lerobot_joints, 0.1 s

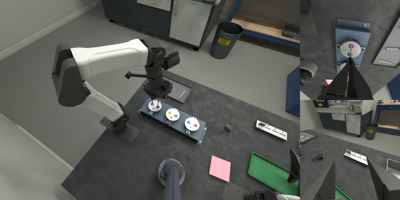R joints -65 3 143 61 18 54, 283 -369 128, 80 53 -27, 58 -81 14, 75. L joints 29 -21 121 74 76 -65, 220 210 117, -3 -25 -97, 100 -8 -1, 4. Camera -99 36 633, 48 28 -83, 51 -86 0
{"right_j1.pos": -64.8, "right_j2.pos": 3.4, "right_j3.pos": 142.9, "right_j4.pos": 60.5, "right_j5.pos": 17.7, "right_j6.pos": 53.8, "right_grip.pos": 100, "left_j1.pos": 28.9, "left_j2.pos": -21.0, "left_j3.pos": 121.4, "left_j4.pos": 73.9, "left_j5.pos": 76.4, "left_j6.pos": -65.2, "left_grip.pos": 5}

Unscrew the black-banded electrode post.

{"right_j1.pos": -64.8, "right_j2.pos": 3.4, "right_j3.pos": 142.9, "right_j4.pos": 60.5, "right_j5.pos": 17.7, "right_j6.pos": 53.8, "right_grip.pos": 100, "left_j1.pos": 29.2, "left_j2.pos": -22.4, "left_j3.pos": 122.4, "left_j4.pos": 69.5, "left_j5.pos": 80.3, "left_j6.pos": -41.4, "left_grip.pos": 1}
